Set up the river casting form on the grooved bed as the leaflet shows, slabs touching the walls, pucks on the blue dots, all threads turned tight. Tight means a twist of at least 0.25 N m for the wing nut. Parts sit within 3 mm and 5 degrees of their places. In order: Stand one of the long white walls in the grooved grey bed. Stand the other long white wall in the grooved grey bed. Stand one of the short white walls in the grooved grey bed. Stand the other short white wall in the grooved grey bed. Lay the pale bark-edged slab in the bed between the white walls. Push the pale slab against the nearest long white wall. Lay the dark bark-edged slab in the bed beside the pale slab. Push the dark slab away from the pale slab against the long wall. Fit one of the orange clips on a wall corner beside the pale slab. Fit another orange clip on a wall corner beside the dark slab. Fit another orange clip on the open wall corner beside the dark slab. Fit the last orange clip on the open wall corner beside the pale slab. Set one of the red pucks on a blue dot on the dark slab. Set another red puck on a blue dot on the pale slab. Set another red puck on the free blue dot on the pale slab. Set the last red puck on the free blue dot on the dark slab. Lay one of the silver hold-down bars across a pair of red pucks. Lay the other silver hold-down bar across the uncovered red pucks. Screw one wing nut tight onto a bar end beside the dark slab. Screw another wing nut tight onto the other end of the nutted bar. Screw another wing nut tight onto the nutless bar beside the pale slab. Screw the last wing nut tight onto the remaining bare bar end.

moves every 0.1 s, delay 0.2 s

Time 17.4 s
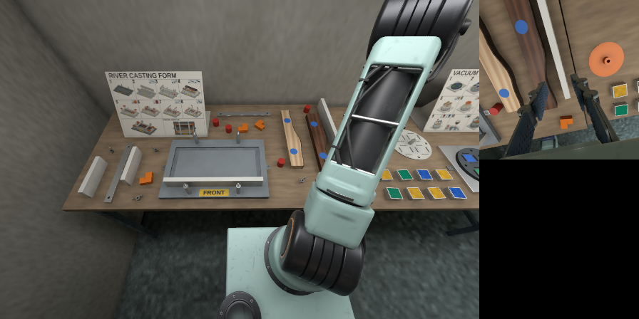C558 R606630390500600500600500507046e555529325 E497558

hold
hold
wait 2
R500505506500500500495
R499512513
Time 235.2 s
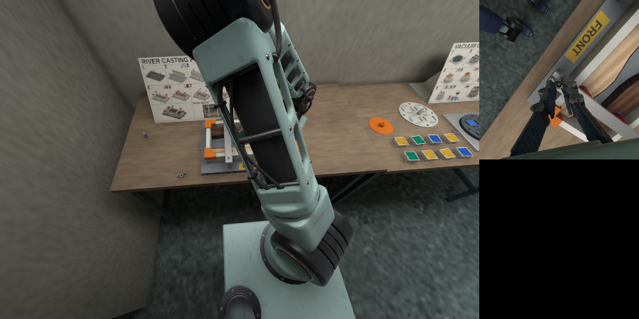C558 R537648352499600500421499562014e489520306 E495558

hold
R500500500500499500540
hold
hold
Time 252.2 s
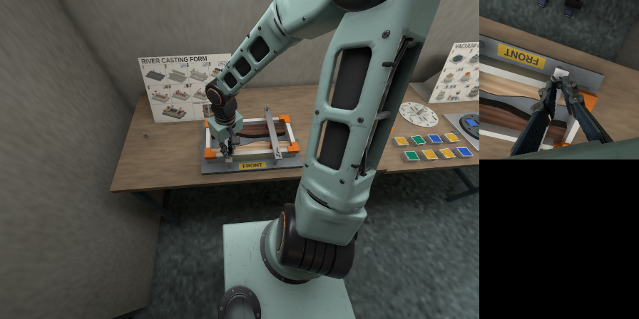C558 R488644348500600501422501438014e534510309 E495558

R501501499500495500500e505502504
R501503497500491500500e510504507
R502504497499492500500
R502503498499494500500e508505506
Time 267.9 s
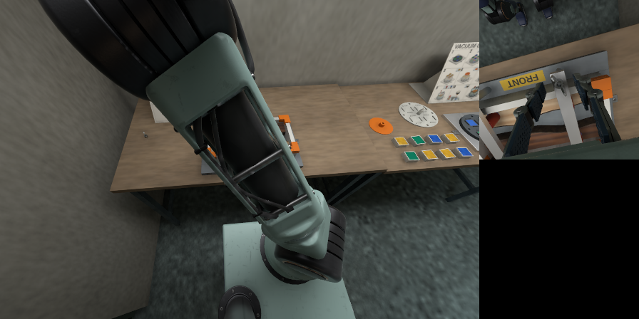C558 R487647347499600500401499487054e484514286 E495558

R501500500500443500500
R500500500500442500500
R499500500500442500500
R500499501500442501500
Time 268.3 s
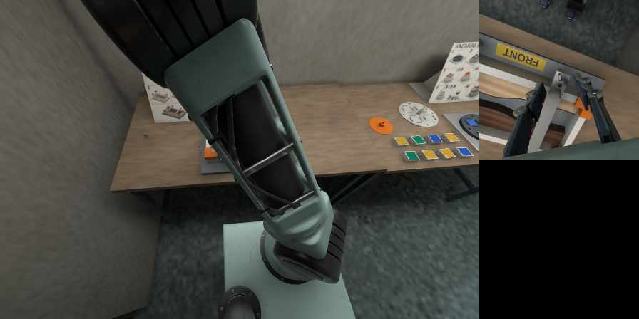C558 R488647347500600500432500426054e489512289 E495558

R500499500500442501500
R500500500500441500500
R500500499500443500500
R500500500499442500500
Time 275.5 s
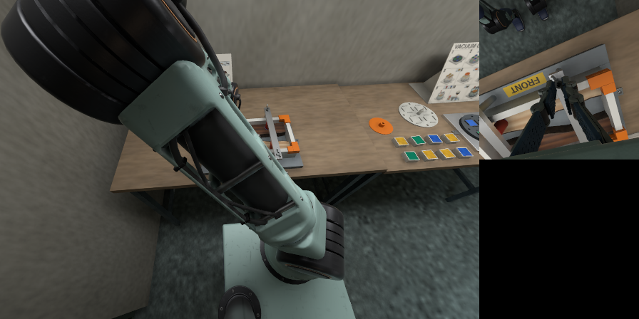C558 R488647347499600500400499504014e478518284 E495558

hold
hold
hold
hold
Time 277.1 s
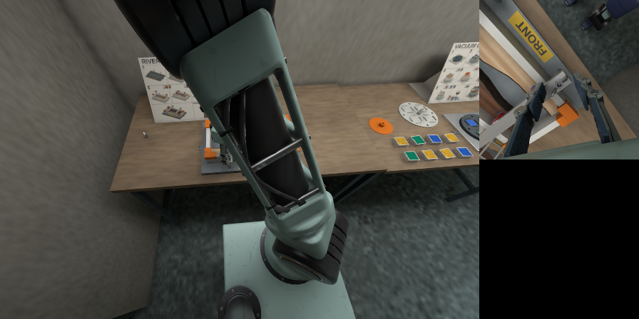C558 R488647347500600500490500401054e494510291 E495558

R500500500499441501500
R500500499500441501500
R501499500500442500500
R500500500500441500500
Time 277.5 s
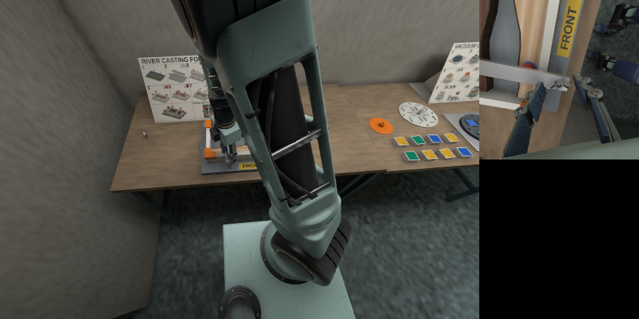C558 R488647347500600500570500429054e501509294 E495558

R500500500500441500500
R500500500499442500500
R500500500499441500500
R500500500500442501500
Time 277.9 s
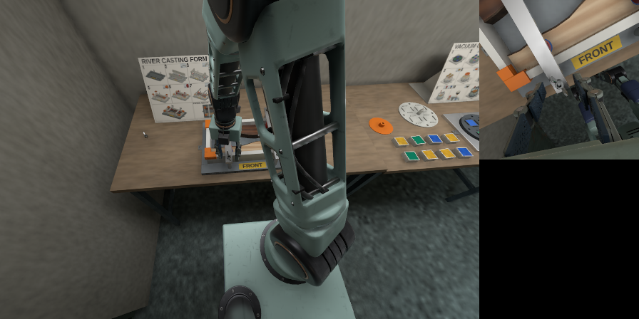C558 R488647347500600501600500499054e505508296 E495558

R500500500500441501500e511499504
R501500499500442500500
R500500500500443500500
R500500500500443500500
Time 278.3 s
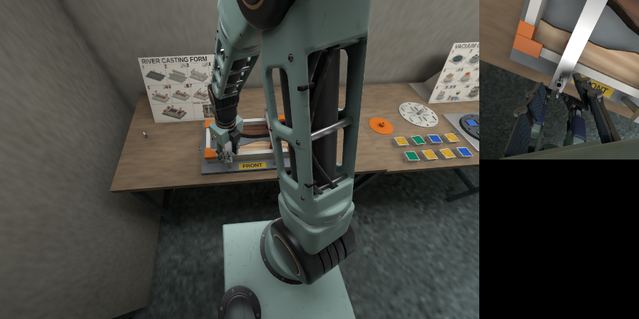C558 R488647347500600500555500584054e512508299 E495558

R500500500500441500500
R500500500499442500500
R500500500499442500500
R500500500500442500500
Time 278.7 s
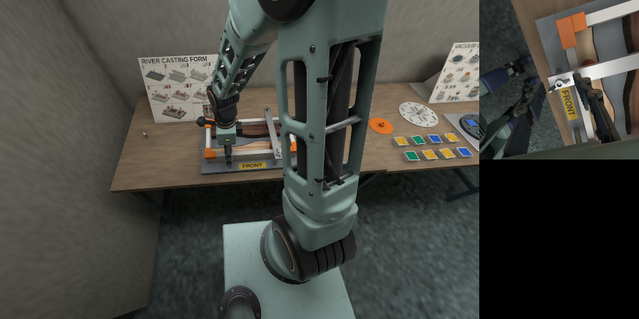C558 R488647347500600501470499595054e518508302 E495558

R500500500500442500500
R500500500500446500500
R500500500500456501500
R500500499500471501500
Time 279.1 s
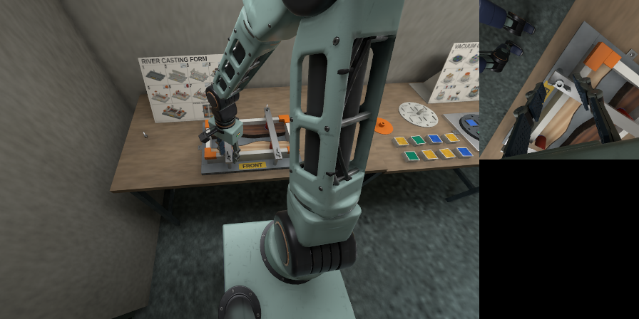C558 R488647347501600500412500548054e522508305 E495558

R500500500500487500500
hold
hold
hold
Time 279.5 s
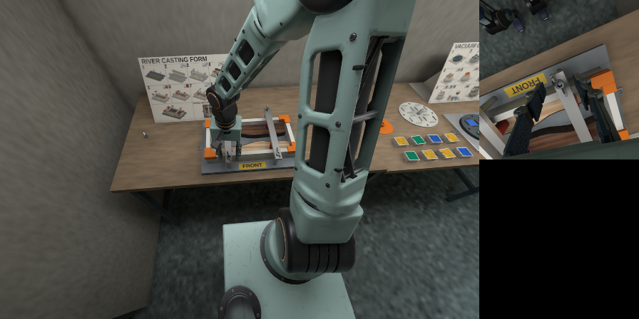C558 R488647347500600501400500504054e526509306 E495558

R500500500500500500460
R500500500500500500460
R500500500500500500460
R500500500500500500460
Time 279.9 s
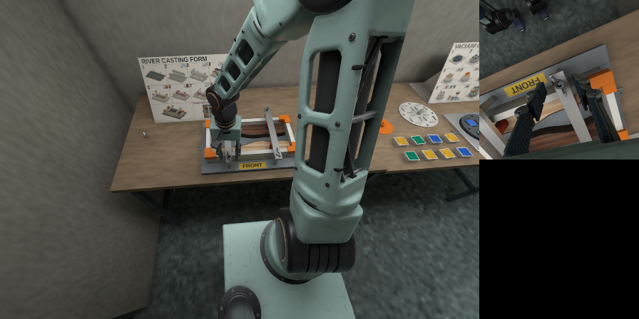C558 R488647347500600501400500504042e526509306 E495558

R500500500500500500471
hold
hold
hold
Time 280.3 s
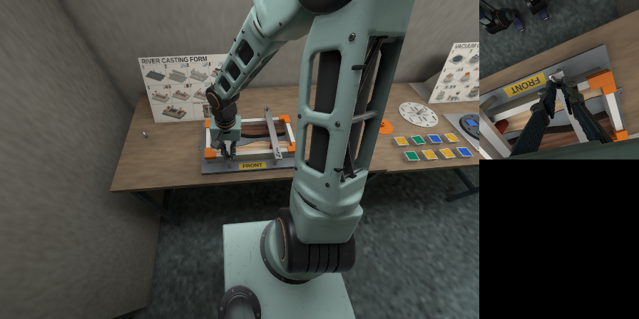C558 R488647347500600501400500504014e526509306 E495558

R501500500500508500500
R501500500500521500500
R501500500500536500500
R501500500500549500500e486497493
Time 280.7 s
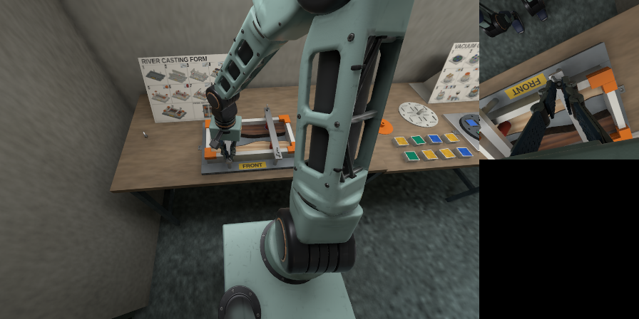C558 R488647347500600501402500518014e525509306 E495558

R501500500500555500500
R501500500500557500500
R501500500500556500500
R501500500500557499500
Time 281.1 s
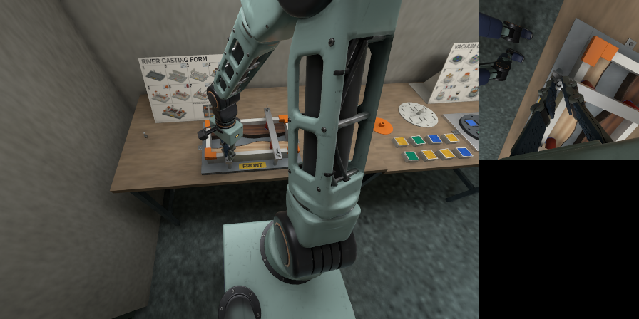C558 R488647347500600500443499582014e519508303 E495558

R501500500500558499500
R501500500500557500500
R501500500500556500500
R501500500500557499500
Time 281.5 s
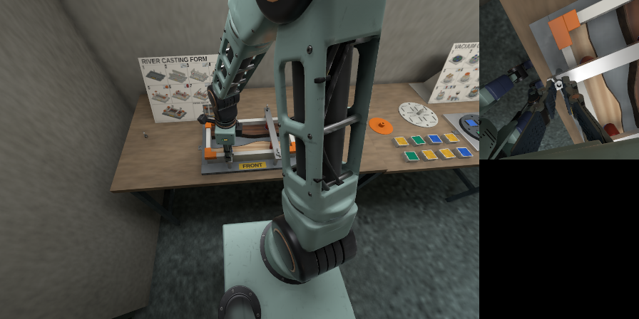C558 R488647347500600500515500599014e515508301 E495558

R501500499500558499500
R501500499500558500500
R501500499500556500500
R501500499499558500500
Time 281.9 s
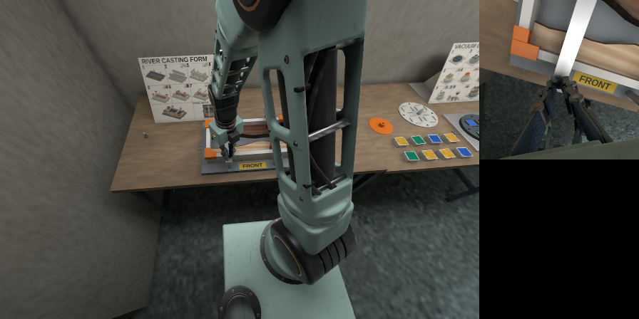C558 R488647347499600501589500545014e509508298 E495558

R501500499499556500500
R501500499499557499500e482503492
R500500499500558499500
R500500499500556499500
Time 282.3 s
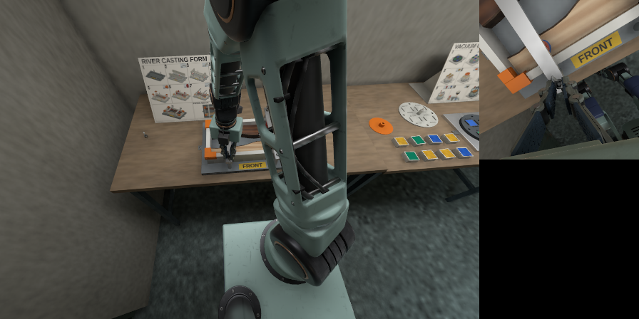C558 R488647347499600500592501460014e503508295 E495558

R501500499500556499500
R501500499500557499500
R501500499499556500500
R501500499499557500500
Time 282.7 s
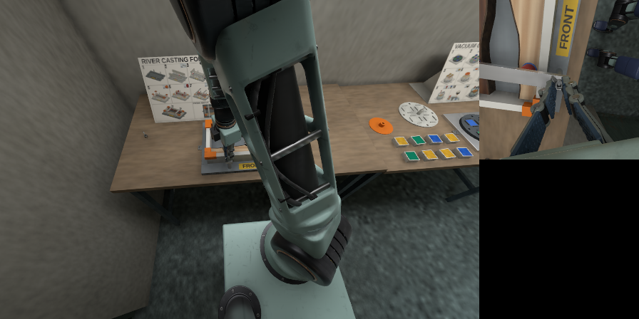C558 R488647347499600500541501409014e498509292 E495558

R500500499500556499500
R500500499500557499500
R501500499499552499500
R501500500499542499500
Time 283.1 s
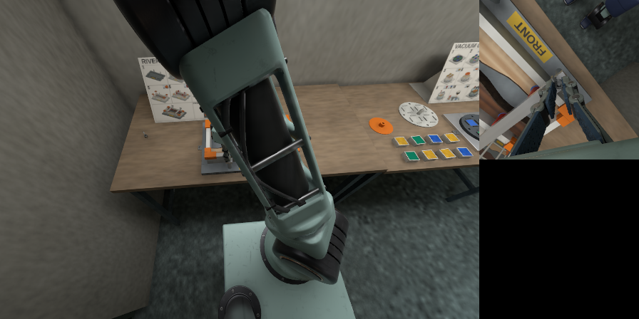C558 R488648347499600500448500415014e489512288 E495558

R501500500500528499500
R500500500500514500500
hold
hold
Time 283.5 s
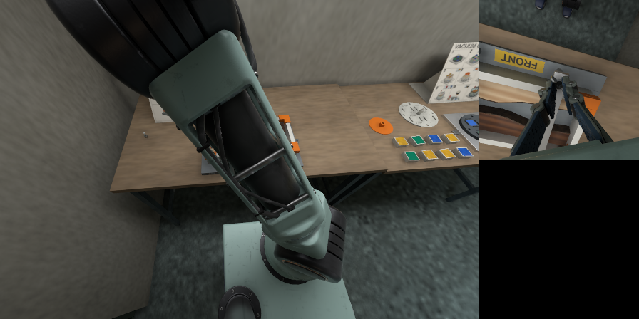C558 R488648347499600500418499443014e485514287 E495558

R501500499500502500532
hold
R500500500
hold
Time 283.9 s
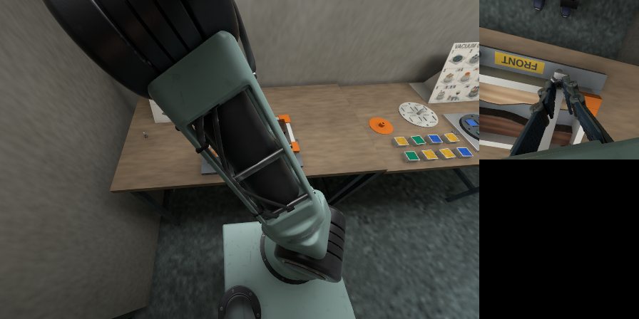C558 R488648347499600500417499445026e485514287 E495558

hold
hold
R500499500
R500491500
R497484501500498500500
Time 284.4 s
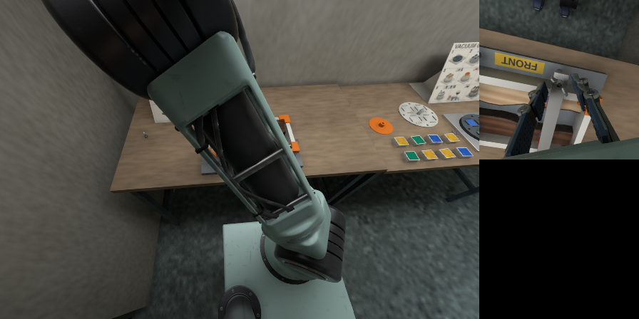C558 R488648347499600500416499445046e485514287 E495558

R485485509500486500500
R471491518500473500500
R462500524500465499500
R457506526500461500500
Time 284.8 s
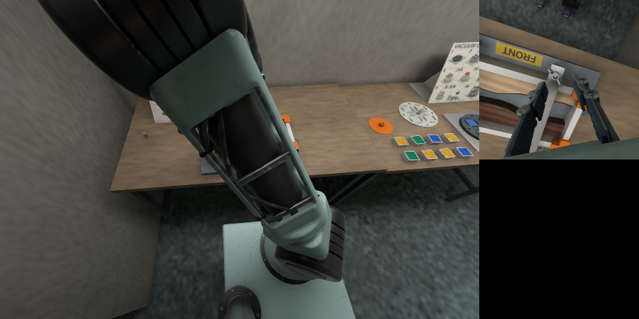C558 R481642351499600500430499429046e485513286 E495558

R454508527500457501500
R455508525500458501500e485520520
R455508522500458501500
R454509519501457501500
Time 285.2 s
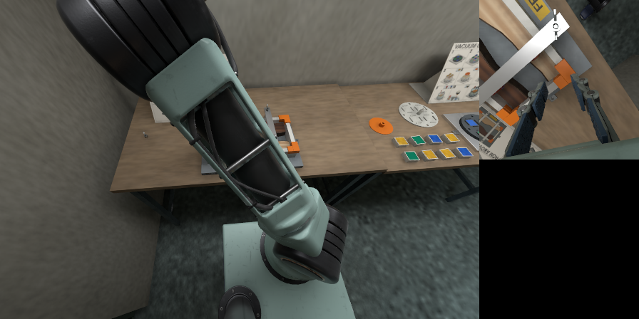C558 R462644362500600499483499401046e479521294 E495558

R456508517501458501500
R457508514500459501500
R455508512500457501500
R456508510500458501500
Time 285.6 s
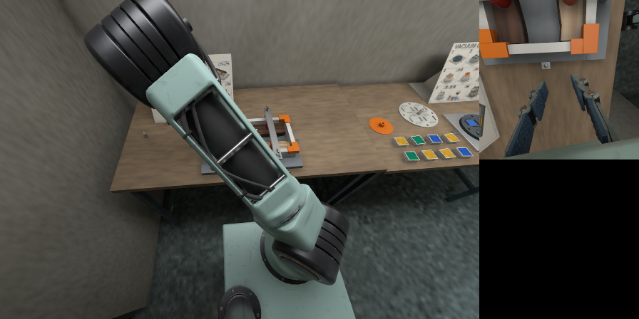C558 R445647368501600499538499408046e475528300 E495558

R457508506500459502500
R458508504500459502500
R457508502501458501500
R458508500501459501500
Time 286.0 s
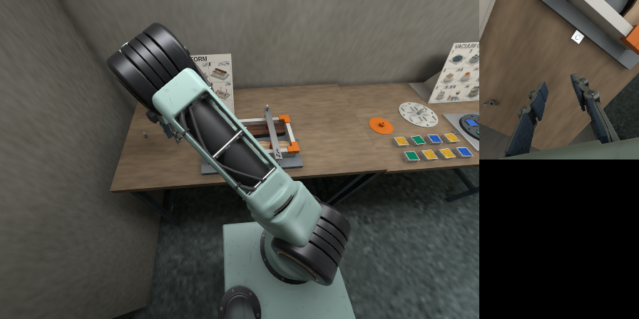C558 R426651372500600499586499449046e470539308 E495558

R460507498500462501500
R465506498500466501500
R474505498500474501500
R483504499500482501500
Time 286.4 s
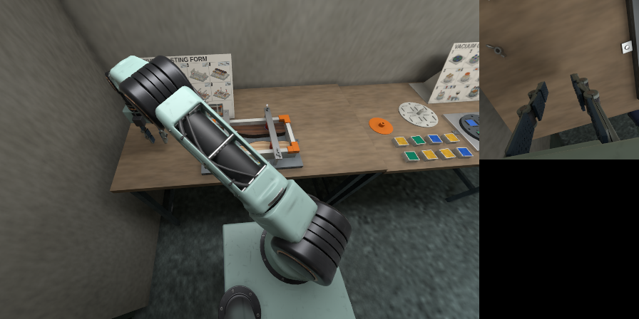C558 R406654371500600500599500513046e464554313 E495558

R491502500500491501500
hold
hold
hold
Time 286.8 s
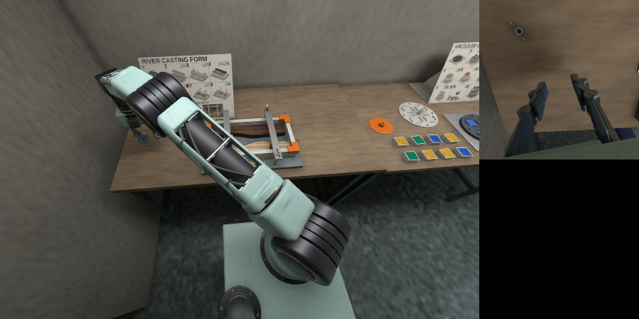C558 R402655371500600499596500529046e463559314 E495558

B502502500
B509509499
B519517499
B529524498
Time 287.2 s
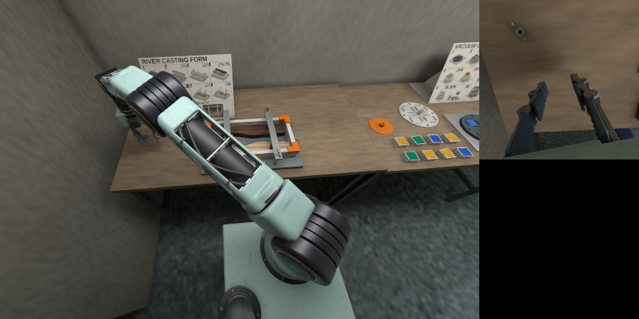C558 R401655371499600500596501529046e463559315 E495558

B535528498
B536529498
B533528498
B526522498
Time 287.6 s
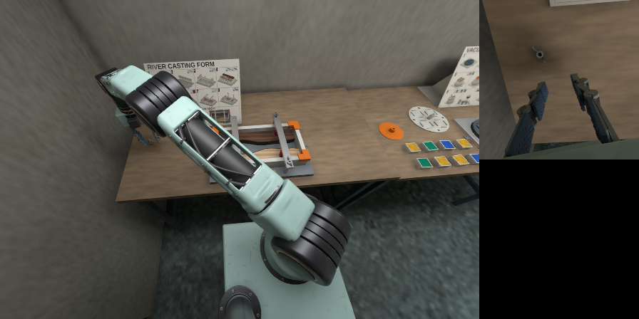C558 R402655371499600500596501529046e463559314 E495558

B518515499
B508506499
hold
hold
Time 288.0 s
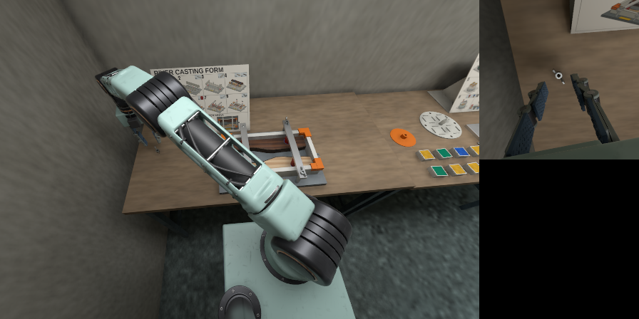C558 R402656371500600499596500529046e464559313 E495558

hold
hold
hold
R499509498500501500491
R499519497
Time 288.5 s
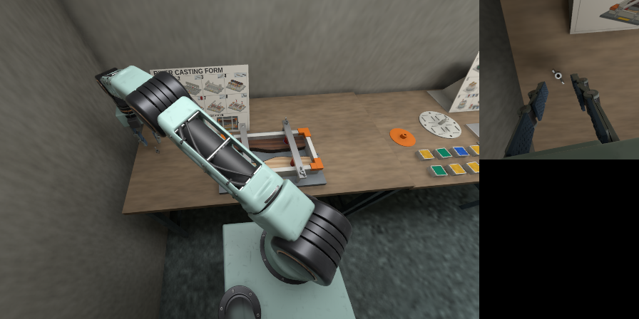C558 R402655371500600500596501529046e463559314 E495558

R499529497
R499531499
R499527499
R500518500
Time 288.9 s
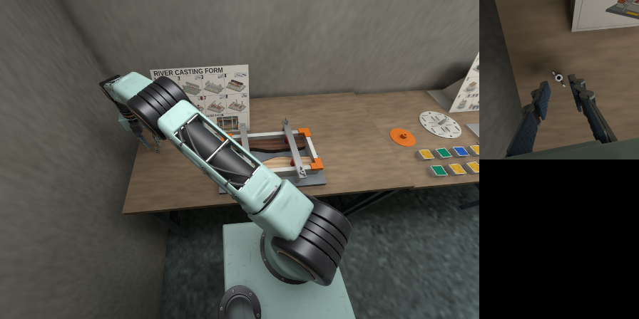C558 R401663370500600499596500528037e462562315 E495558

R500509500
hold
hold
hold
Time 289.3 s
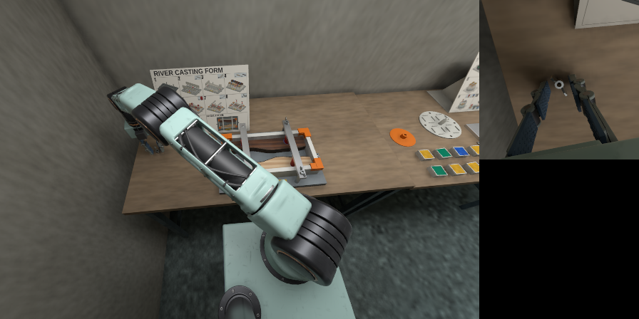C558 R401671370500600499596500528037e461568315 E495558

hold
hold
R501500500
hold
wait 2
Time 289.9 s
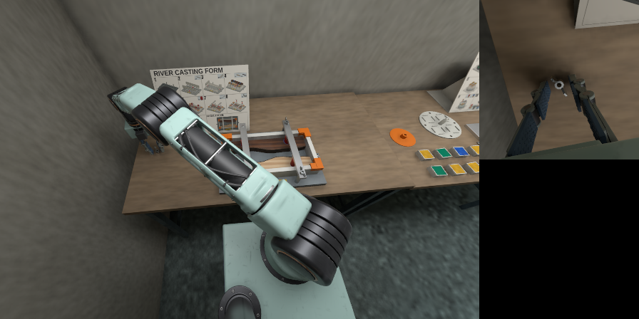C558 R401671370499600500596501528037e461567315 E495558

R500500500500500500463
hold
hold
hold
hold
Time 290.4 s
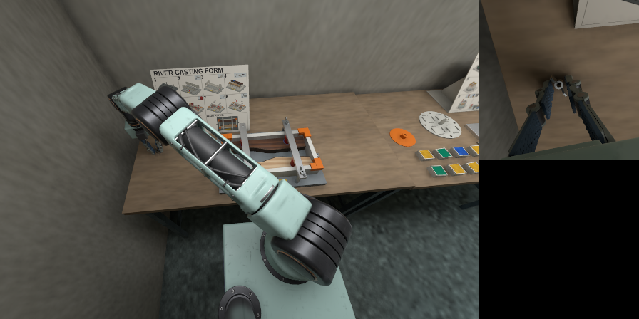C558 R401671370499600500596501528015e461567315 E495558

hold
R502496500500499500500
R504488502500497500500
R513483507500488500500
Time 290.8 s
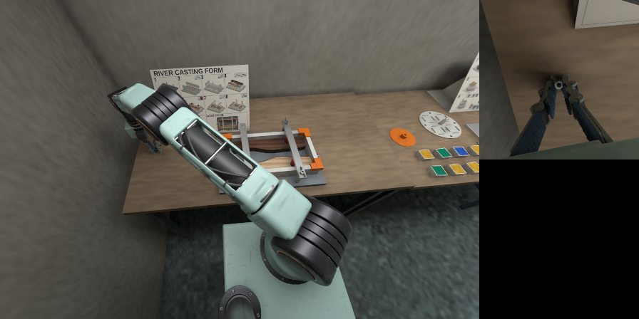C558 R402671370500600500596501529014e461566315 E495558

R527486513500475500500
R538488519500465500500
R545487522500460500500
R546486522500458499500
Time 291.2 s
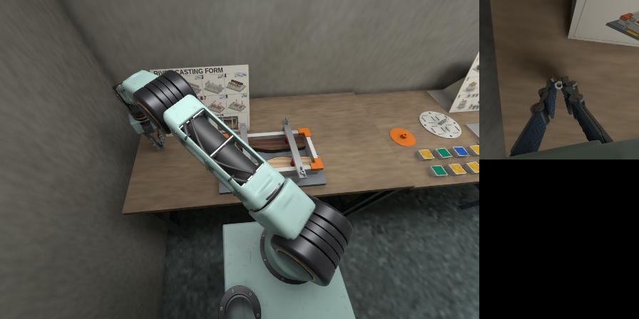C558 R409665374499600500585500552014e465560317 E495558

R546486521500457499500
R546487520499457499500
R547487518499457500500
R547487516500457500500
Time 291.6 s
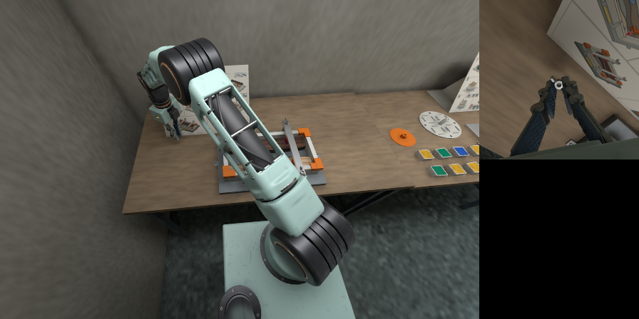C558 R432659385500600500531500595014e482547326 E495558

R546486513500458500500
R546486511500458499500
R546487509500458499500
R547487506500457500500
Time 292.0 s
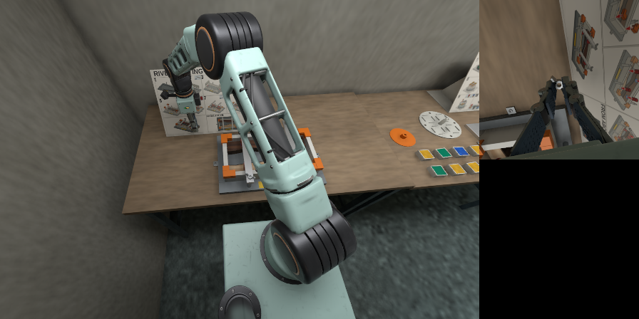C558 R452653391500600501468499595014e498538330 E495558

R547487502499457500500
R547487500499458499500
R547487498500458499500
R549486496500457500500e537483491
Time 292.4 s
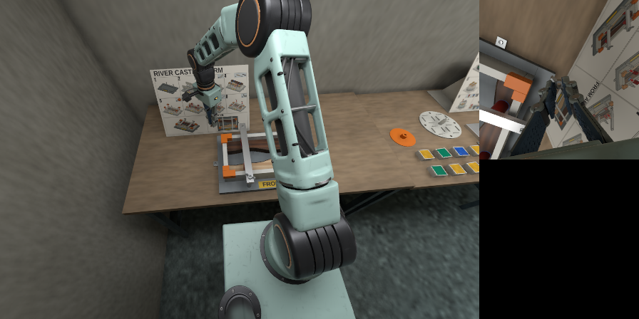C558 R470648393500600501422499563014e511533331 E495558

R549486495499457500500
R546488495499459500500
R543491496500461500500
R532498497500471500500
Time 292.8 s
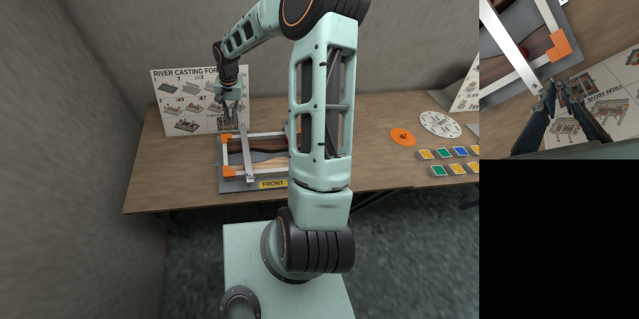C558 R491642391500600501400500504014e528526328 E495558

R516509498499486499500
R504514499499496499500
R499508500500499500500
hold
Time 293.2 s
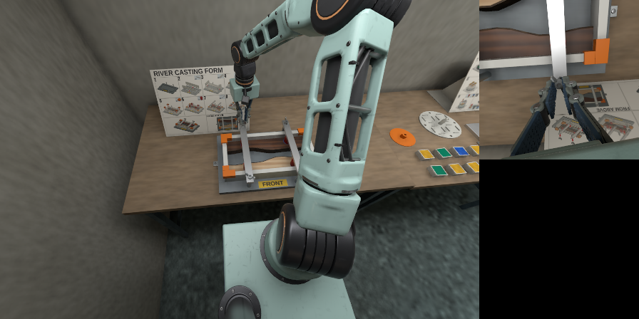C558 R503644390500600501405500470014e539525326 E495558

hold
hold
R499502500500496500500e504503502
R499504500500493500500e509506505
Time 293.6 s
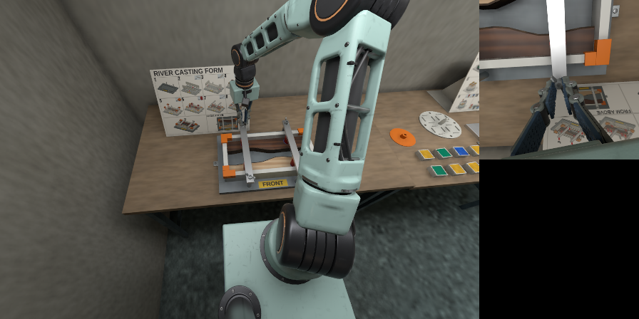C558 R503644390500600501405500470014e539525326 E495558

R499504500500493500500e510507505
R500504500500495500500e508506504
R500504500500497500500e506505504
R500504500e505505504
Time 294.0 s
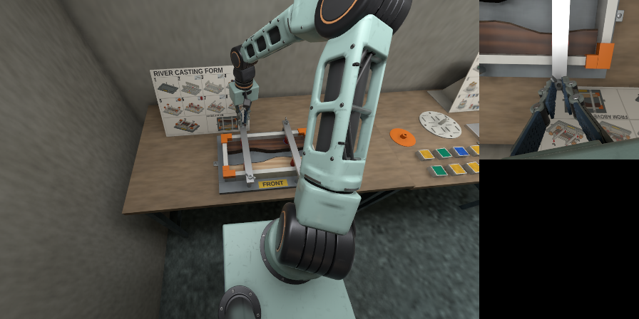C558 R502645390500600501408500461014e542527328 E495558

Re503503502
hold
hold
R500501500500514500500
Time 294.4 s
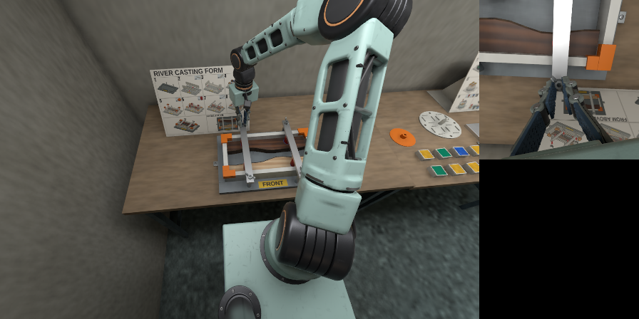C558 R502646390500600501408500460014e544528329 E495558

R500501500500530500500
R500501500500543500500
R500501500500552500500
R500501500499555500500
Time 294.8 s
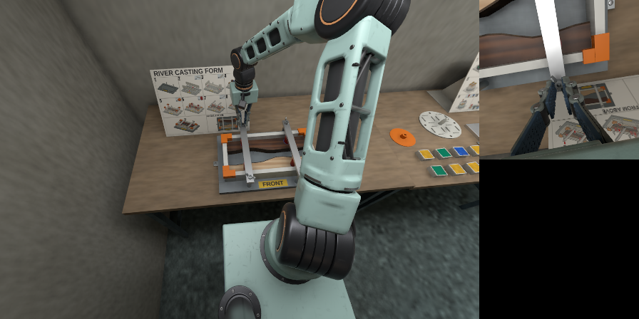C558 R502646390500600501400500499014e540527328 E495558

R501501500499555500500
R501501500500556499500
R500501500500557499500
R500501500500557500500
